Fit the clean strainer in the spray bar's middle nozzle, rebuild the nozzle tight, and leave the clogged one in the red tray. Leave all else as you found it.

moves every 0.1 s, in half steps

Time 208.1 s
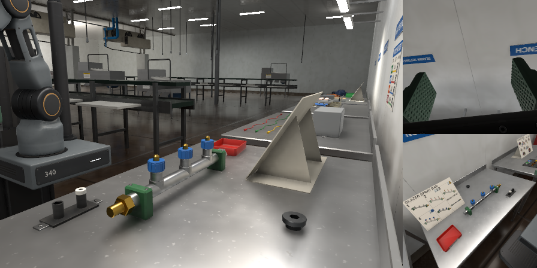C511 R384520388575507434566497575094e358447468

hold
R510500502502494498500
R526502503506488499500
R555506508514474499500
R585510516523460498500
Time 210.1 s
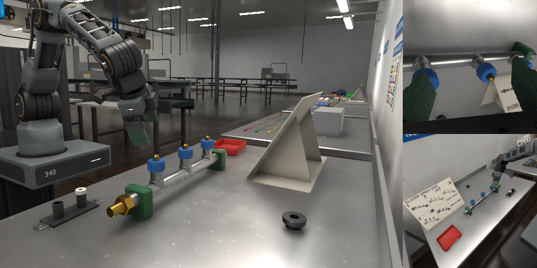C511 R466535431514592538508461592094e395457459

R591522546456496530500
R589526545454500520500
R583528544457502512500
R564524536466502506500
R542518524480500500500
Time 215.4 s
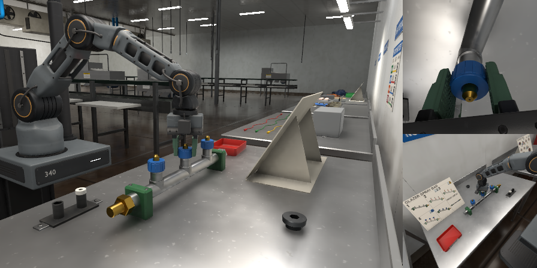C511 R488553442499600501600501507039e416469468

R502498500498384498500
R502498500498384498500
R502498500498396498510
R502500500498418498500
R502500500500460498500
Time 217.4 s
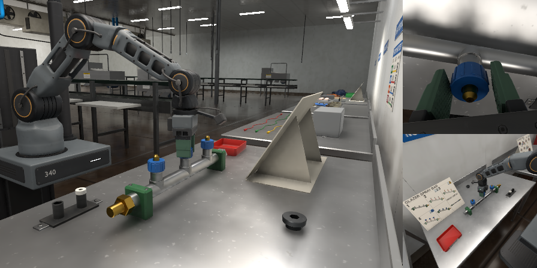C511 R488553442500600500476500403049e415468468

R500500500502614500500
R500502500502616500500
R500500500500616498500
R500500500500616498500
R500500500500614498500
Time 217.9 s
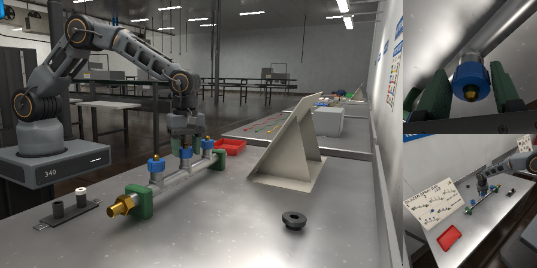C511 R488553442500600500404500471049e415469468

R500500500502614500500
R500500500502616500500
R500500500502616498500
R500500500500614498500
R500498500500614500500
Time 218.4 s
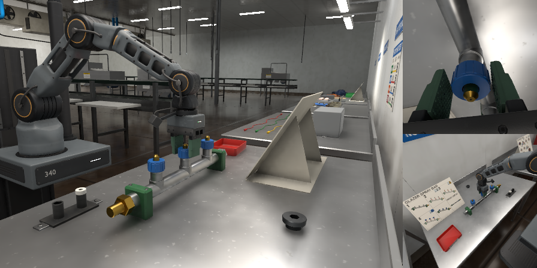C511 R488553442500600500427500568049e415469468

R500498500502616500500
R500500500502616498500
R498500500500602498460
R500500500500580500460
R500500500500552500460
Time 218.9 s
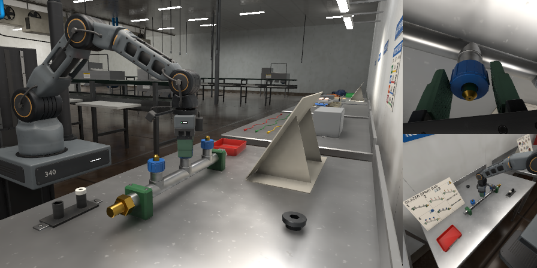C511 R488553442500600500506500600049e415469468

R500500500500524500500
R500500500500506500460
R500500500500500500460
hold
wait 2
R500500500500476500500
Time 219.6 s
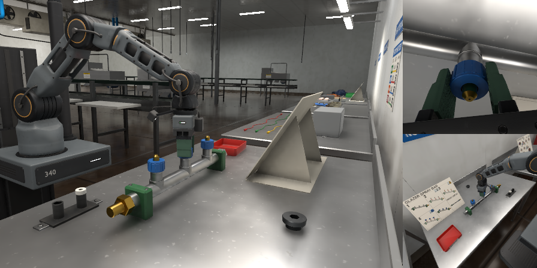C511 R488553442500600500510500599039e415469468

R500500500500450500500
R500500500500420500500
R500498500498398502500
R500498498498386502500
R500498498498384500500
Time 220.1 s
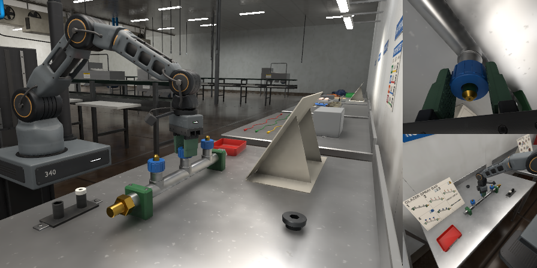C511 R488553442500600500434500575039e416469468

R500498498498384500500
R500498498498384500500
R500498498498384500500
R503498496498386500500
R503498496496386499500
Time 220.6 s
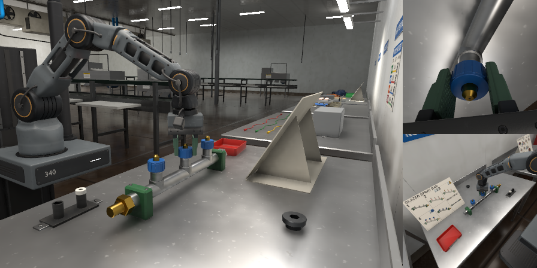C511 R488553442500600501402500481039e415469468

R503498496496384499500
R503498496498384500500
R505498497498384500500
R505498497498384500500
R505498497496384499500
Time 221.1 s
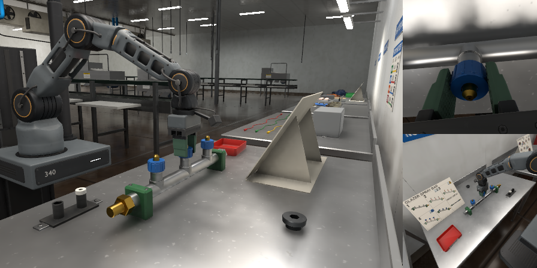C511 R487553442500600501467501406039e415469468

R504498499496386499500
R504498499496386499500
R504498499496384499500
R504498499496384499500
R504498499496384497500
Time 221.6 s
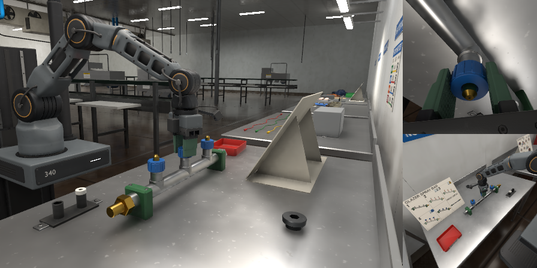C511 R488553442499600501565502424039e415469468

R504498499496384497500
R504498501496384497500
R504498501496384497500
R504498501498384498500
R504498501498384498500
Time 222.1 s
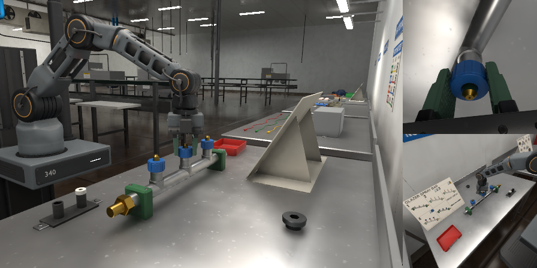C511 R488553442499600500598501518039e416469468

R502498502498386498500
R502498502498390498510
R502498502500408498500
R502500502500436500500
R500500500500486500500
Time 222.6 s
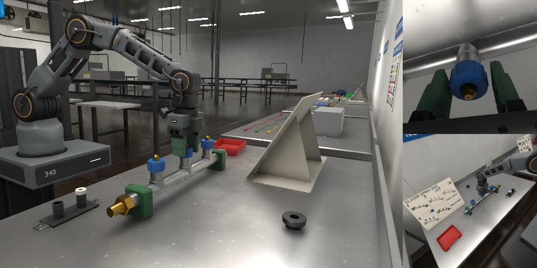C511 R488553442499600500558500582049e416469468

R500500500500534500500
R500500500500576498500
R500500500500602498500
R500500500500614498500
R500500498502616500500
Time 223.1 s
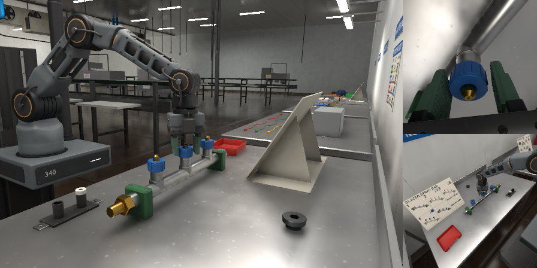C511 R488553442500600500599500517049e415468468

R500500500502616500500
R500500500502614500500
R500500500500614498500
R500500500500616498500
R500500500502616500500
